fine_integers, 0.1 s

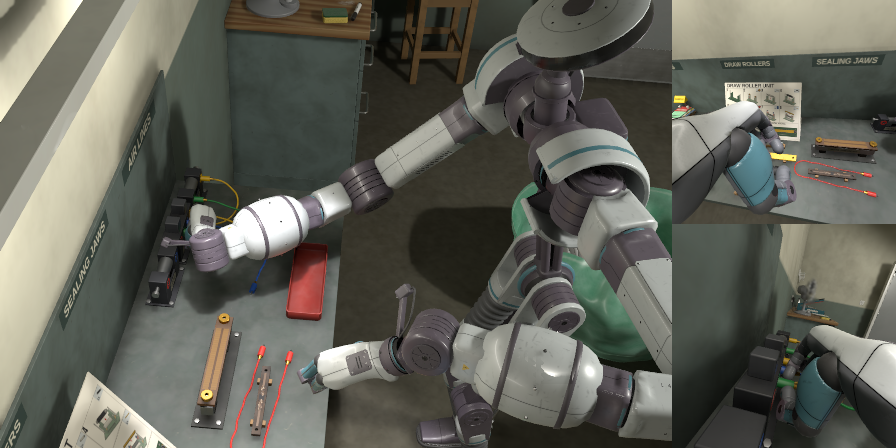R 822 -233 58, 32 -43 -84, -23 -90 37, 2, tips 21 43 132, 27 74 136, 9 56 78. L 520 436 335, 12 -42 -90, -96 -26 -1, 11, tips 24 -36 133, 26 -80 135, 9 -55 92. Base. Camera 654 1234 1464, -11 -72 -68, -99 10 5
82197,-23338,5822,26603,-2229,5139,165,2125,4314,13164,2667,7410,13584,863,5628,7837,52045,43607,33504,22434,-17133,5281,1108,2394,-3607,13298,2585,-8047,13541,883,-5464,9242,0,0,0

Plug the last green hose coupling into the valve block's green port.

82228,-23332,5719,26608,-2225,5095,662,2175,3767,13215,2617,7755,13585,864,5577,8042,52067,43600,33550,22437,-17137,5288,1143,2401,-3613,13298,2573,-8038,13543,883,-5467,9256,-2,-4,0
